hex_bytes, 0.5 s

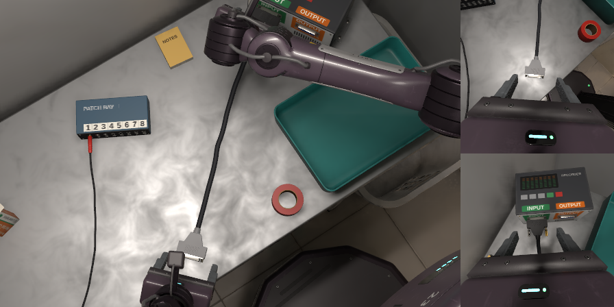R 51 1066 523, 27 80 53, 89 0 -45, 80. L -76 1108 72, 12 85 51, 97 0 -24, 80. Base. Camera 1177, 0 97 24, 100 0 0

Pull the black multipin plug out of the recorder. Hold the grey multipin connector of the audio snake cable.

80880F9D88007F58244E681B7B79F17D08018404CD800800800
